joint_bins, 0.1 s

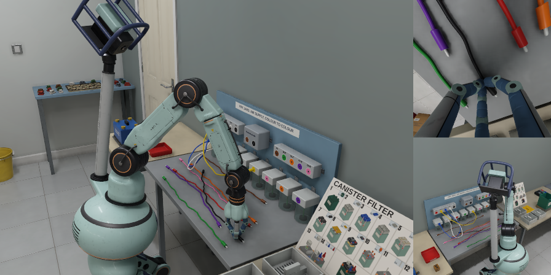R joints 48 29 118 17 28 -2, 261 -321 16, 0 0 -100, 49 -87 0, 0, tips 0 -1 146, 9 6 144, -7 4 148. Torso joints 215. Base. Camera -397 -1257 871, 46 81 -37, 87 -49 0

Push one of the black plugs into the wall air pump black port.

129 126 128 127 130 129 114 128 128 128 128 128 128 128 128 128 128 128 128 128
